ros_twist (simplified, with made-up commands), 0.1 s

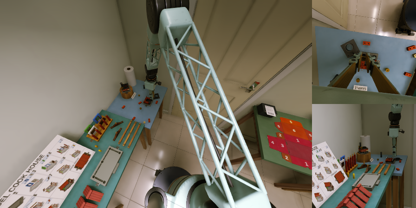R 684 517 76, 0 0 -100, -100 0 0, 16. Camera 47 235 944, 53 20 -82, 35 -94 0

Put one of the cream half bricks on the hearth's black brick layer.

twist: {linear: {x: 0.000, y: 0.001, z: -0.039}, angular: {x: 0.00, y: 0.00, z: 0.00}}
gripper: {position: 0.009}
